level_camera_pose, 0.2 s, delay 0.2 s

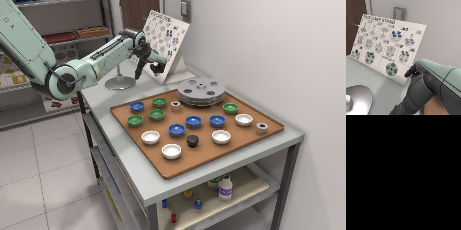R -119 475 1172, -25 90 35, 80 -1 59, 73, tips 19 -6 149, 19 119 150, 8 53 90, -13 48 80. Base. Camera 562, -2 51 86, 100 3 0
R470619543475590535580499559073t500500500i500500500m500500500r500500500 B500500500

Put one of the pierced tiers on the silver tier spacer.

R491617532477590536584499555075t500497500i500501500
